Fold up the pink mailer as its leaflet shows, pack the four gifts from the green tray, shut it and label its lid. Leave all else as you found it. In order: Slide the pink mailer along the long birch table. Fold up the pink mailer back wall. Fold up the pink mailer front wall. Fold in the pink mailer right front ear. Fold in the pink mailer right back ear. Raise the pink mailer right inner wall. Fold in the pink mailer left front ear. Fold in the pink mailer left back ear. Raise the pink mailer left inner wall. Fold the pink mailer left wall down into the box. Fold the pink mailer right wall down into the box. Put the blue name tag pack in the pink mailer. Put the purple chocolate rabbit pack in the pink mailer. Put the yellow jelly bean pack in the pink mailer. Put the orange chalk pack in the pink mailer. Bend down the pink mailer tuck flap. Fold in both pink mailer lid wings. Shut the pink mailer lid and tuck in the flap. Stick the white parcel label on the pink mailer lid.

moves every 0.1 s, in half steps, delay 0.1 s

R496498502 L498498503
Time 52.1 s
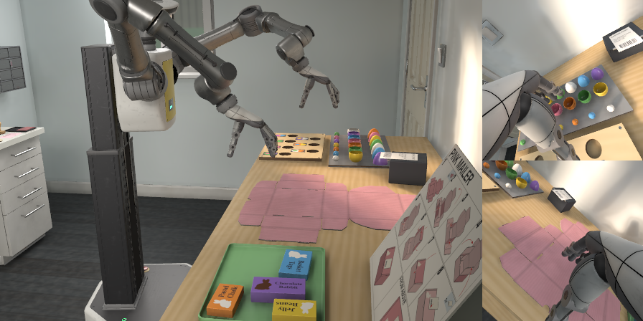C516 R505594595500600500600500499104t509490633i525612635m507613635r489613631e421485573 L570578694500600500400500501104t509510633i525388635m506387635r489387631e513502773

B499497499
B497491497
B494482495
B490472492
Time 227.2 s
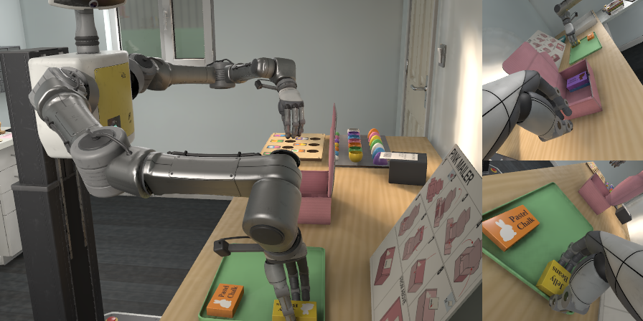C516 R517622435516598491516507599048t513517634i525581635m506581636r488580631e436560461 L536587621503598483483517597006t517461634i525439635m507439636r489438631e481552725

Rt501513499m500497499
R496498502t501512499i500494500m500496499r500498500
Rt500511499
Rt500511498i500493499
R496500502t500511498m500496499
Rt500511498
Rt500512498
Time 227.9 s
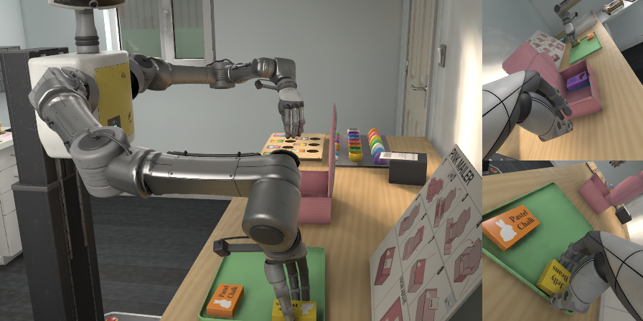C516 R517622435516598491516507599046t513519634i525581635m507581635r488580632e436560461 L536587621503598483483517597006t517461634i525439635m507439636r489438631e481552725

Rt500512498i499495499
R498494503t500512498
R498476503t500512498
R498454503t500511498e503474495
R498426503t500511498i500494499
R497406510t500511498
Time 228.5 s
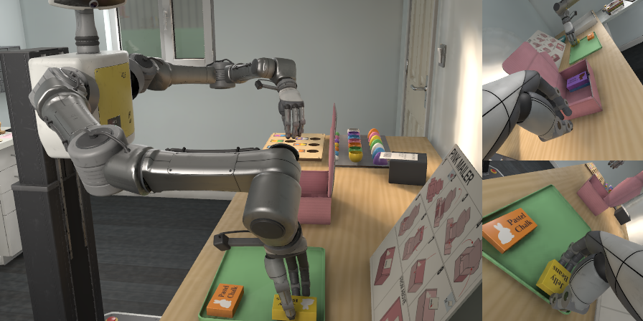C516 R517616435516598491515507599046t513519634i525581635m507581635r488580632e434556459 L536587621503598483483517597006t517461634i525439635m507439636r489438631e481552725

R501406542t500511498
R506420582503500499500t500512499
R509450625504500500500t500512499e468496484
R512478652504500500500t500512499e475508491
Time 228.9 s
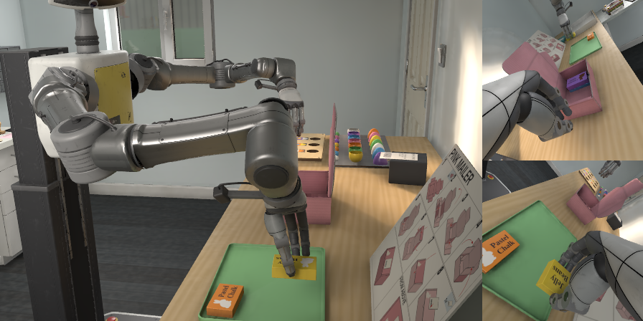C516 R518599446517598491516507599046t513519634i525581635m507581635r488580632e427552455 L536587621503598483483517597006t517461634i525439635m507439636r489438631e481552725

R512494668505500499500t500512498e490518497
R515498672508500498500t500512498e504520505
R514498669t500512498
R516498670507498499500t500512498
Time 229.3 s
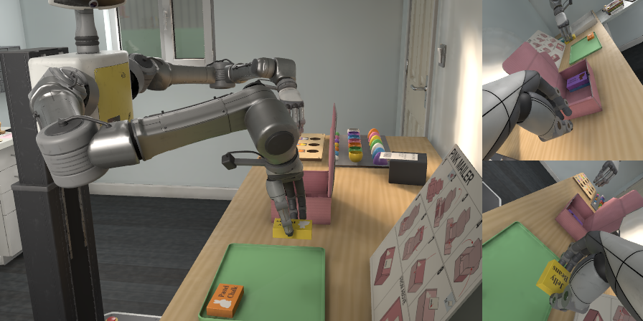C516 R521598480517598493516504599046t513519634i525581635m507581635r488580632e426554454 L536587621503598483483517597006t517461634i525439635m507439636r489438631e481552725

R517500668t500511498r501497499
R519500665t500511498
R521500657t500512498e565520539
R524502652501500498500t500512499r500498499
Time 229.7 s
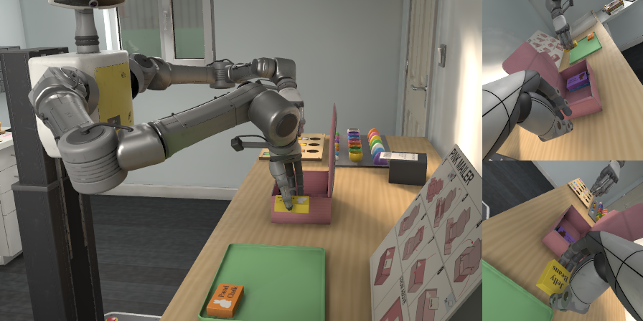C516 R524598513516599495515502599046t513519634i525581635m507581635r489580631e437559461 L536587621503598483483517597006t517461634i525439635m507439636r489438631e481552725

R527502647498502499500t500512499
R528504645t500512499
R530504646498500499500t500512498r500499500
R529504643497500498500t500512498
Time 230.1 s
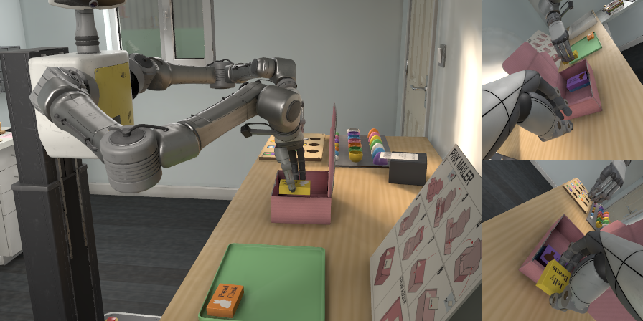C516 R530599542516599494516504599046t513519634i525581635m507581635r489580631e452563473 L536587621503598483483517597006t517461634i525439635m507439636r489438631e481552725

R526504639t500512498
R525504629498502499500t500512498
R519502603498502499500t500512498
R514500572t500511498
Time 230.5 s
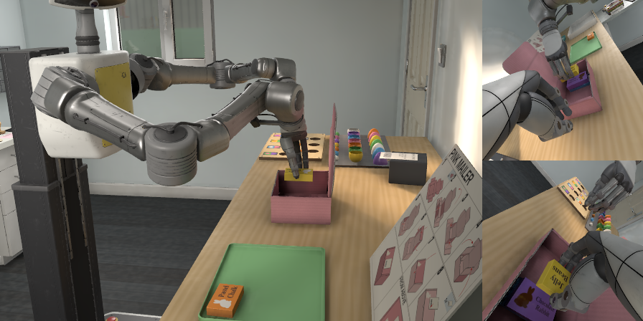C516 R536600570515598491517506598045t513519634i525581635m507581635r489580631e466564490 L536587621503598483483517597006t517461634i525439635m507439636r489438631e481552725

R506500538t499511498
Rt499511498
Rt499512498m500497500
Rt499512498
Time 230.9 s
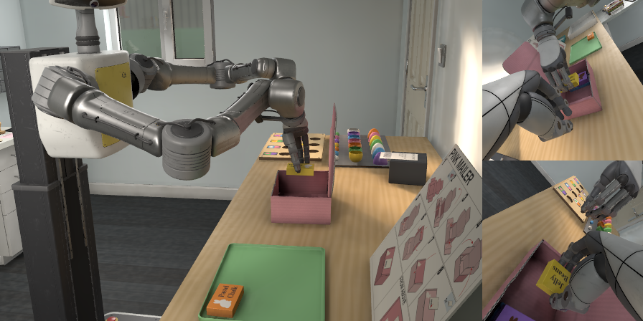C516 R537600577516598491517506598046t513519634i525581635m507581635r489580631e469564494 L536587622503598483483518597006t517461634i525439635m507439636r489438631e481552725

Rt499511498
Rt499511498
Rt499511498
R499498495t499511499
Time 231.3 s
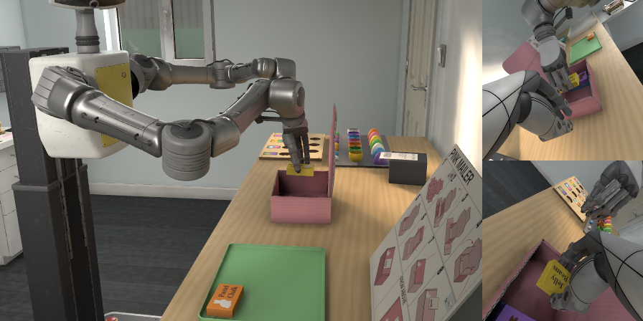C516 R537600577516598491517506598046t513519634i525581635m507581636r489580631e468565494 L536587622503598483483518597006t517461634i525439635m507439636r489438631e480552725

Rt499511499
Rt499511499
Rt499511498
Rt499511498
R497508498t499511498
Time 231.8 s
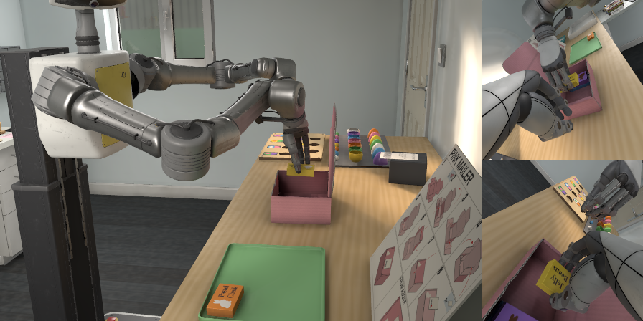C516 R537600577516598491517506598046t513519634i525581635m507581636r489580631e468565494 L536587621503598483483518597006t517461634i525439635m507439636r489438631e480552725

R497530498t499511498
R498554499t499511498
R497572501t499511498
R496574500t499511498
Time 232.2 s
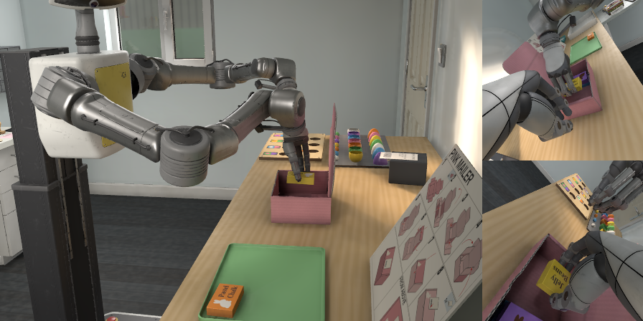C516 R537610577516598491517506598046t513519634i525581635m507581636r489580631e467570494 L536587621503598483483518597006t517461634i525439635m507439636r489438631e480552725

R497562498t499511498
R498544496498500499500t499511499
R497530498t499511499
R497518501t499511498
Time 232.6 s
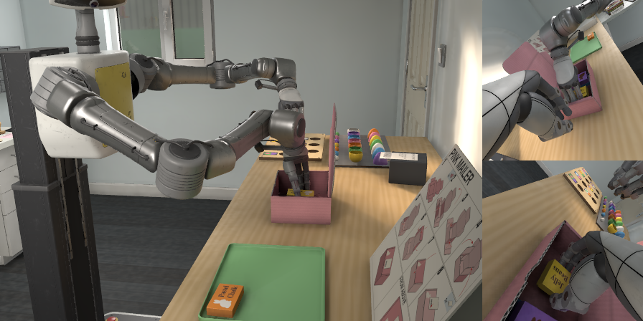C516 R537620576516598490517507598046t513519634i525581635m507581636r489580631e465575495 L536587621503598483483518597006t517461634i525439635m507439636r489438631e480552725

Rt499511498i500495500
Rt499512498
Rt499512498
Rt499512498
Rt500506499i500497499m500498499
Rt500501500i500499500m500499500r500499500
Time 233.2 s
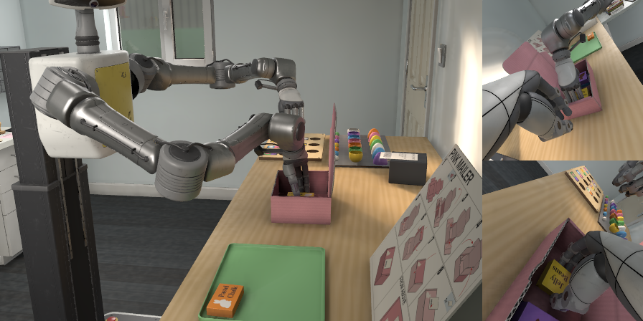C516 R537622577516598490517507598046t513519634i525581635m507581636r489580631e465576496 L536587621503598483483518597006t517461634i525439635m507439636r489438631e481552725

Rt500499500i500501500m500501500r500501500
R498498499
Rt500499500i500501500m500502500r500502500
R498496499i500502500m500502500r500502500
R497486498t499496500i500505500m500506500r500505500
R497466498i500505500m500508500r500506500
R496440500t500498500m500507499e513462494
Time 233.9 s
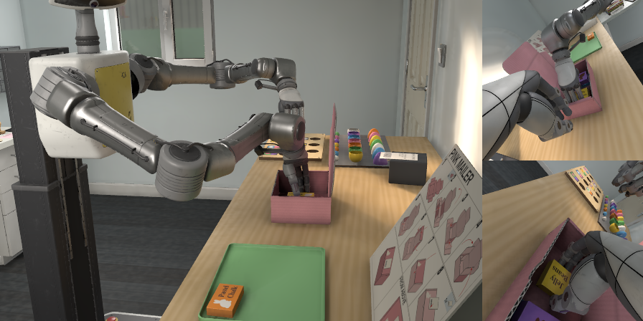C516 R537621577516598490517507598052t513516634i525584636m507584636r489584631e465576495 L536587621503598483483518597006t517461634i525439635m507439636r489438631e481552725

R495414501
R493402489502502501500i499500500m500500499
R488406465502510501500m500498500
R482428427503524502500
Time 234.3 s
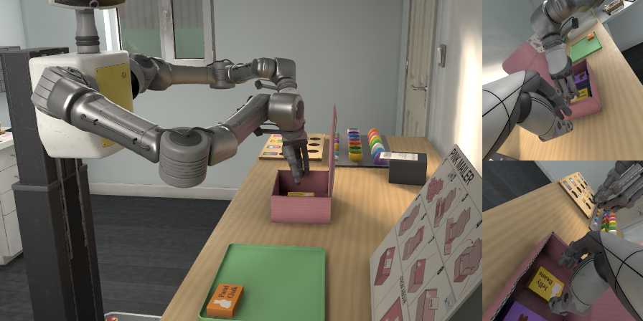C516 R536606576516598491517507598059t513514634i525588635m507591635r489588631e467567493 L536587622503598483483518597006t517461634i525439635m507439636r489438631e480552725

R473464381505538503500m500498501
R470490347507548504500m500499500
R468500334507552504500
R468500334508554502500
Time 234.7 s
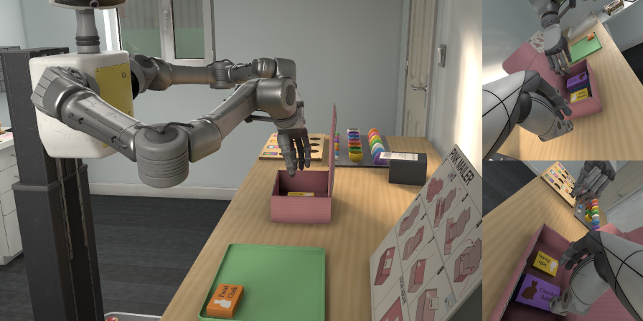C516 R531597551512599491544503590058t513514634i525587635m507588635r489588631e450564472 L536587621503598483483518597006t517461634i525439635m507439636r489438631e481552725

R467500336507554504500
R461500338507554504500
R453502340505556503500
R443504345502558501500
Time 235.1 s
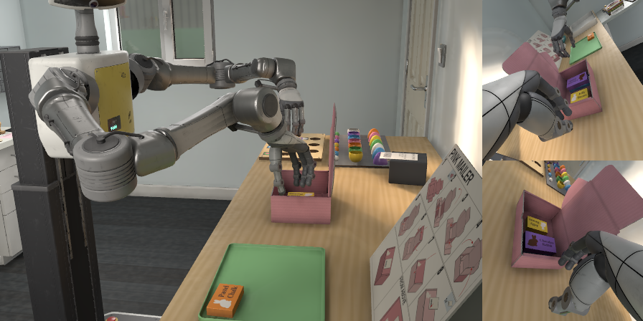C516 R526597521507599493571500570058t513514634i525587635m507588635r489588631e433562459 L536587621503598483483518597006t517461634i525439635m507439636r489438631e480552725

R431506350499560502500
R422508354499562502500
R418508357500562500500
R418508357500562500500
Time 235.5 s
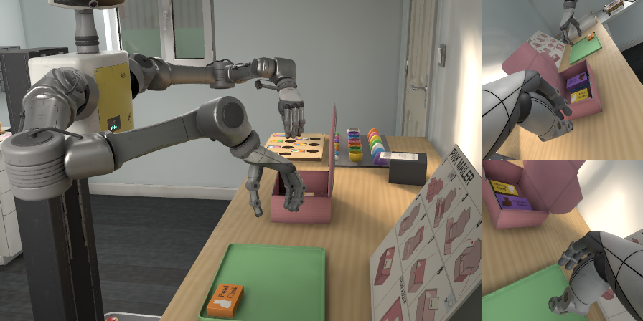C516 R513598490503600492594500534058t513514634i525587635m507588635r489588631e407556449 L536587621503598483483518597006t517461634i525439635m507439636r489438631e481552725

R420508358497562501500
R426518368497558501500
R438536391499550502500e445470499
R454552423499536502500
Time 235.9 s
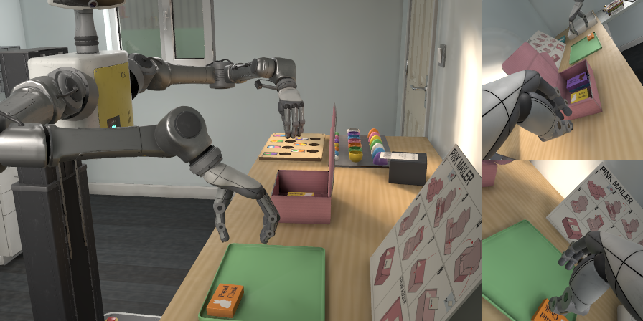C516 R495601458500600492599499487058t513514634i525587635m507588635r489588631e382544446 L536587621503598483483518597006t517461634i525439635m507439636r489438631e481552724

R476558461
R491546488498506499500
R498524499
hold
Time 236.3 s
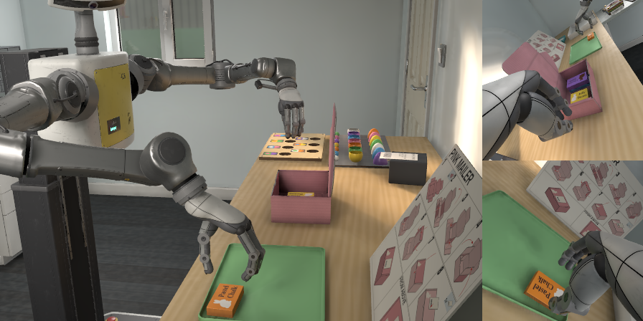C516 R491611450498600492597500475058t513514634i525587635m507588635r489588631e380547446 L536587621503598483483517597006t517461634i525439635m507439636r489438631e481552724

R498498503
hold
R496506502t500498500i500502500m500502500r500502500
R495522501
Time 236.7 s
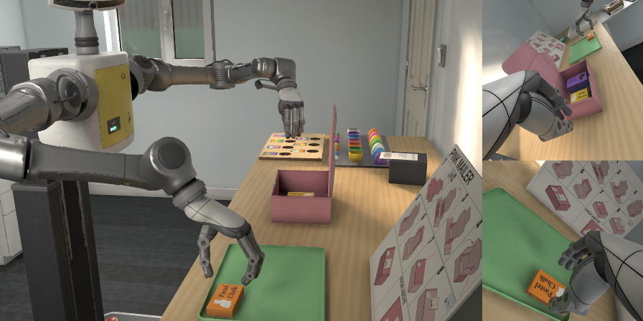C516 R491612450498600492597499475058t513514634i525587635m507588635r489588631e380548446 L536587621503598483483517597006t517461634i525439635m507439636r489438631e481552724

R493536501
R496540500
R500534500
R502524501
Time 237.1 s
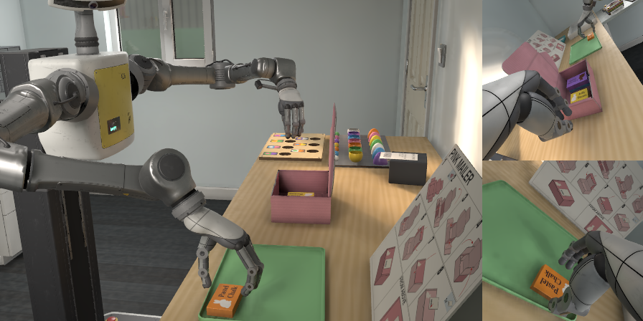C516 R490619450498600492597500475061t512512634i525589635m507590635r489590631e380554446 L536587621503598483483517597006t517461634i525439635m507439636r489438631e481552724

R504512500
R507506499
R507508499
hold
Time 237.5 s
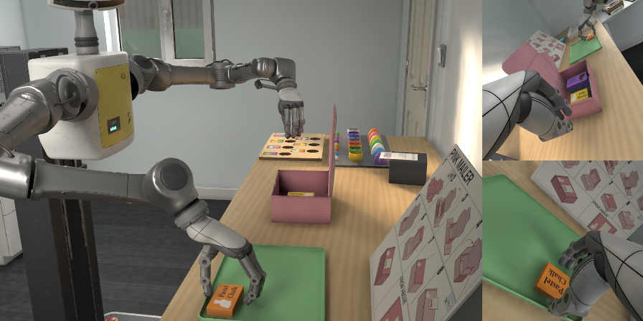C516 R492621450498600491597500475064t512509634i525589635m507590635r489590631e381556447 L536587621503598483483517597006t517461634i525439635m507439636r489438631e481552724

Rt501505500
R500506500t501506500
Rt501507500
R500504500t501508500
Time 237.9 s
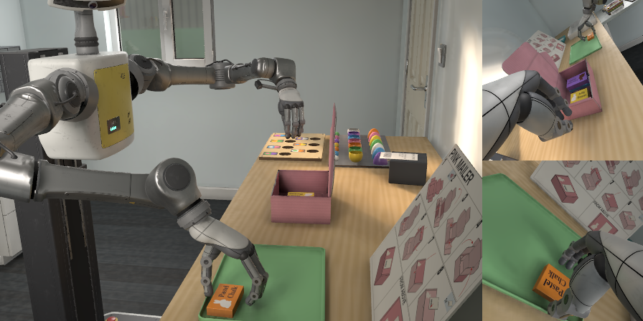C516 R492622450497600492597500475066t512507634i525589635m507590635r489590631e382556447 L536587621503598483483517597006t517461634i525439635m507439636r489438631e481552724

R498498499t502510500
R500496500
R502496501t501503500
R502498501t500498500
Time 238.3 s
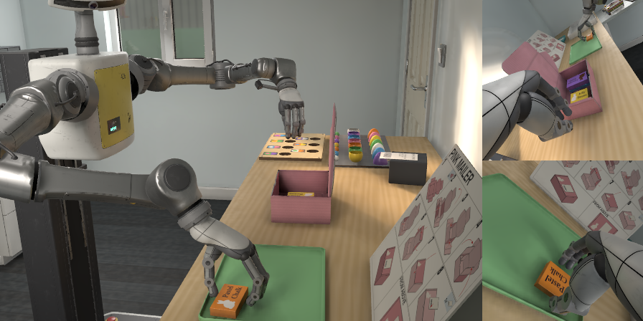C516 R493622449498600492597500475057t513516634i525589635m507590635r489590631e382556447 L536587621503598483483517597006t517461634i525439635m507439636r489438631e481552724

R500502500t499496500
R500504500
hold
hold
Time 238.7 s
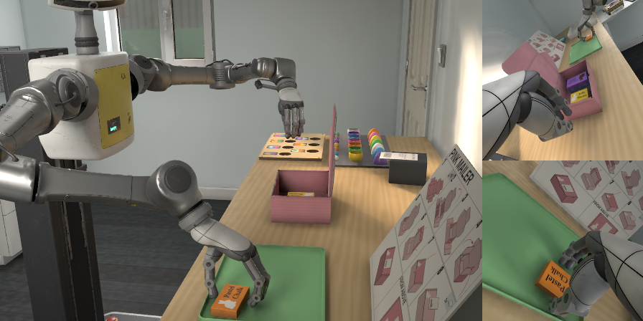C516 R493623449498600492597500475061t512512634i525589635m507590635r489590631e382557447 L536587621503598483483517597006t517461634i525439635m507439636r489438631e481552724

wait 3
R497498505
hold
hold
R499496502
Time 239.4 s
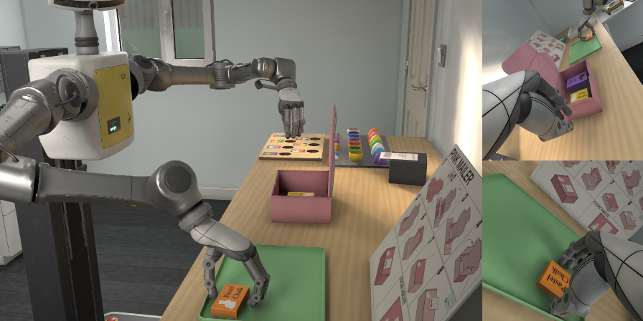C516 R493622450498600492597499475061t512512634i525589635m507590635r489590631e382557447 L536587621503598483483517597006t517461634i525439635m507439636r489438631e481552724

hold
Rt500502500i500499500m500499500r500499500
Rt501506500i500495500m500495500r500495500
R497500501
Rt501505500i500495500m500495500r500495500
Rt501503500i500495500m500495500r500495500
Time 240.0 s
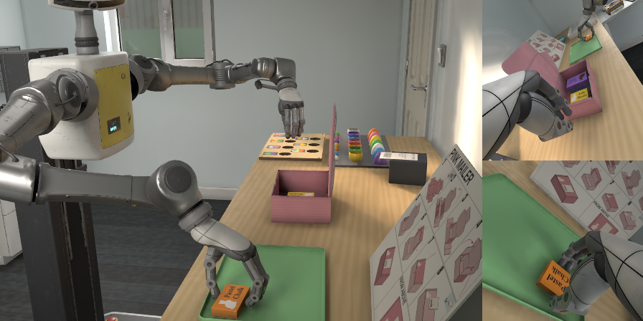C516 R493623449498600492597499475052t513517634i525585636m507585635r489585631e382557447 L536587621503598483483517597006t517461634i525439635m507439636r489438631e481552724

Rt500503500i500495500m500495500r500495500
Rt500503500i500495500m500495500r500495500
Rt500499500i501500500m500495500r500495500
Rt500502500i500499500m499500500r500495500
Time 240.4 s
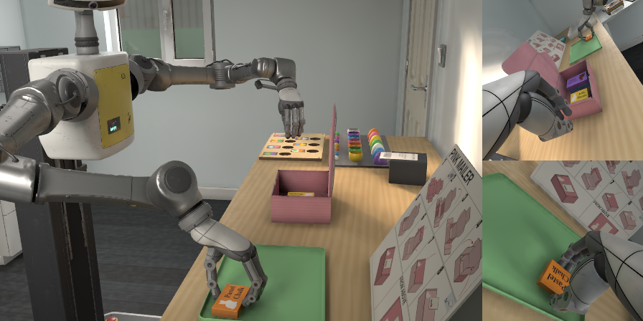C516 R493623449498600492597499475046t513518634i525580636m507580635r489579631e382557447 L536587621503598483483517597006t517461634i525439635m507439636r489438631e481552724

Rt500507499i500497499r500497500
Rt501513499i499494499m500500499r500499500
R499498502t501512499i499494499m500498499r500498500
Rt501512499i499493499m500497500
Rt500511499i500492499r500497499
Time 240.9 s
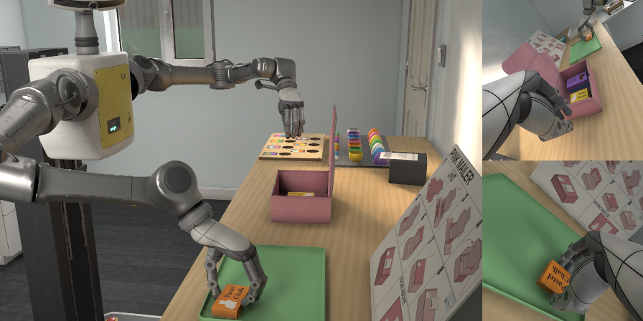C516 R493623449498600491597499475044t513519634i524580635m506580635r489578632e382557447 L536587621503598483483517597006t517461634i525439635m507439636r489438631e481552724

Rt500511499
R499500502t500511498m500497499r500497499
Rt500512498i499493499
Rt500512498r500498500
Rt500512498
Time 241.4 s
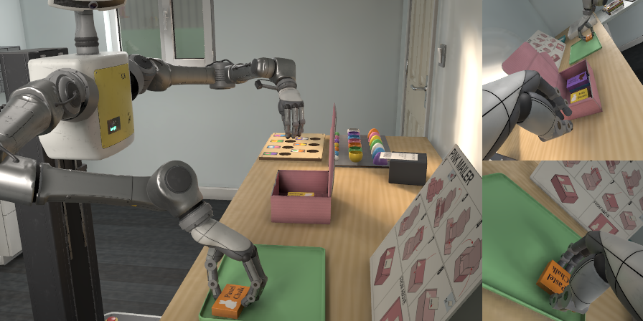C516 R493623450498600492597500475044t513519634i525579636m506579635r489578631e382558447 L536587621503598483483517597006t517461634i525439635m507439636r489438631e481552724

Rt500512498
R497496501t500512498
R497478501t500512499r500497499
R497456501t500512499
R500428504t500512498
R501410510500498500500t500512498i500494499r500498500
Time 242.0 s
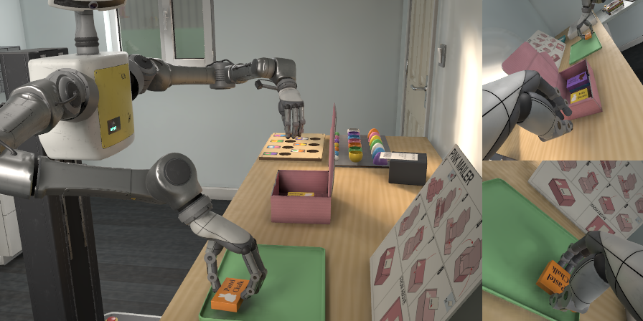C516 R493615450498600492597499475044t513519634i525579636m506579635r489577631e382552446 L536587621503598483483517597006t517461634i525439635m507439636r489438631e481552724

R515406534500486500500t500512498
R531416563499472502500t500512498
R551444600499456502500t500512498
R564476626500446500500t500512498r500497499
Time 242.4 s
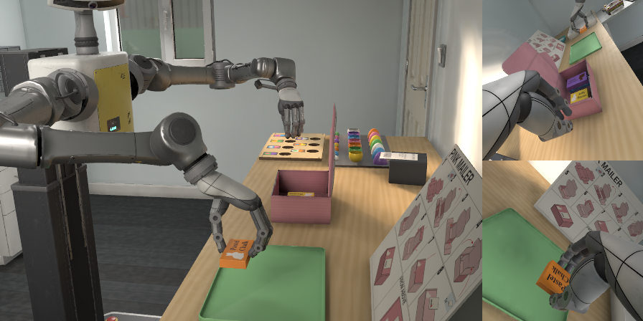C516 R499599461499600491600500492044t513519634i525579636m506579635r489578631e388546446 L536587621503598483483517597006t517461634i525439635m507439636r489438631e481552724

R570496644502440501500t500512498
R573498647502438501500t500512498
R573496647501438498500t500512498r500498500
R570496648501438498500t500512498
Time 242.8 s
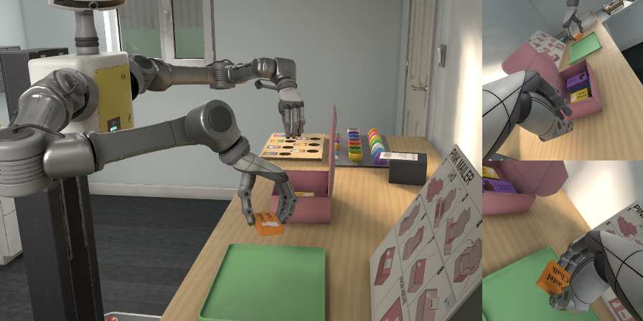C516 R512599487502600491595501530044t513519634i525579636m506579635r489577631e403555448 L536587621503599483483517597006t517461634i525439635m507439636r489438631e481552724

R563498649501440498500t500512498e620528543
R555498646501444498500t500512498r500497499e616522550
R543500642503448499500t500512498
R533502641503450499500t500512498
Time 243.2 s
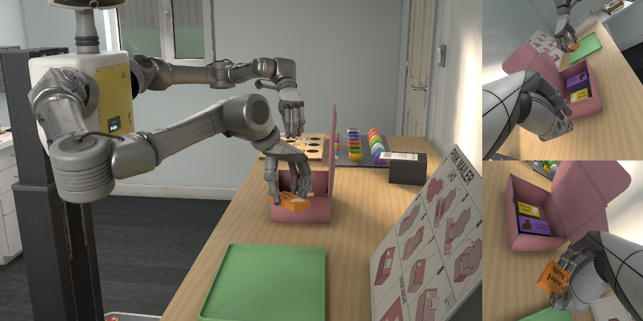C516 R525599517506600493575501566044t513519634i525579636m506579635r489577631e427561456 L536587621503598483483517597006t517461634i525439635m507439636r489438631e481552724

R527504638501454498500t500512498
R525504638501454498500t500512498r500498500
R524502636502456501500t500512498
R524502636502456501500t500512498
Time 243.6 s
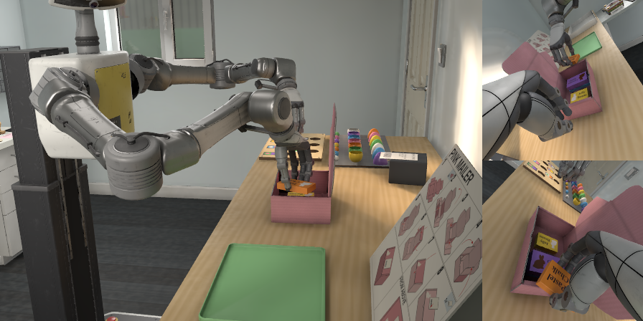C516 R531600546507600496549500587044t513519634i525579636m506579635r489578631e447565469 L536587621503598483483517597006t517461634i525439635m507439636r489438631e481552725

R522502627501458498500t500512498r500497499
R520502618501460498500t500512498
R514500589501470498500t500512498
R509498561501480498500t499512498r500498500
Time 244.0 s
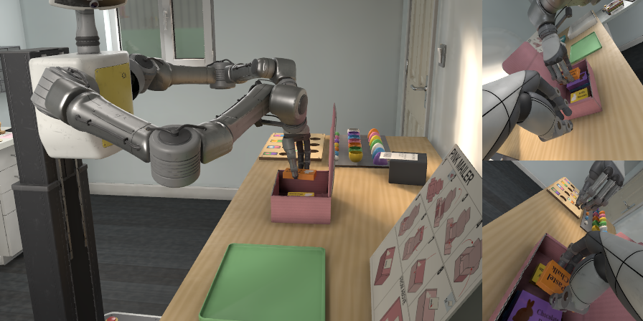C516 R536601573508600498520501598044t513519634i525579636m506579635r489577631e466566490 L536588622503598483483517597006t517461634i525439635m507439636r489438631e481552725

R502498529t499512498
Rt499512498m500498500
Rt499512498r500497499
Rt499512498
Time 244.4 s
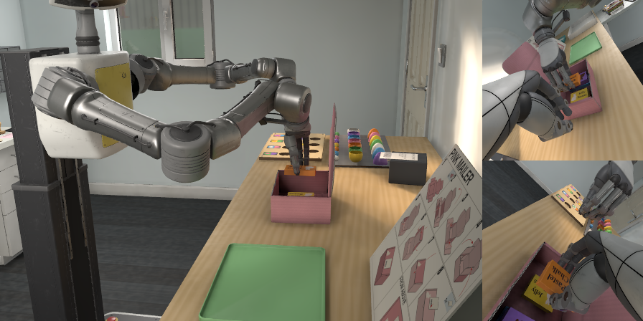C516 R536601577509600499516500599044t513519634i525579636m506579635r489578631e468566493 L536587621503598483483517597006t517461634i525439635m507439636r489438631e481552725

R498498499t499512498
Rt499512498r500498500
Rt499512498
R498498496t499512498m500497499
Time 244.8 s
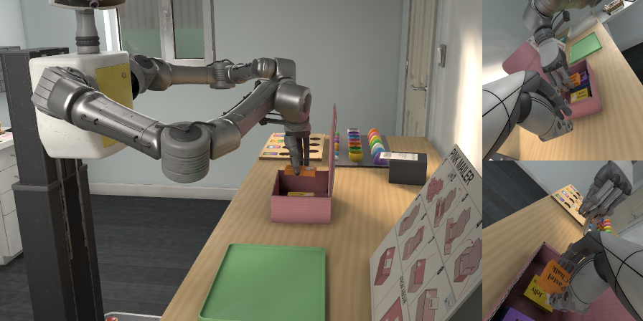C516 R536601577509600499516500599044t513519634i525579636m506579636r489577631e468566493 L536587622503598483483518597006t517461634i525439635m507439636r489438631e480552725

Rt499512498
Rt499512498
Rt499512498
R498498499t499512498
R498506499t499512498
R499522502t499512498
